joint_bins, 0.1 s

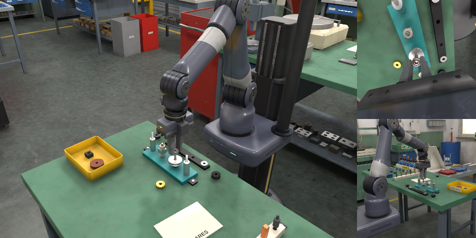R joints -10 26 88 0 66 -80, 479 76 905, 0 0 -100, -100 1 0, 20. Torso joints 397. Base. Camera 999 660 1475, -58 -64 -51, -74 67 1

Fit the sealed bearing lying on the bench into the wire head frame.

128 129 129 128 127 128 0 128 128 128 128
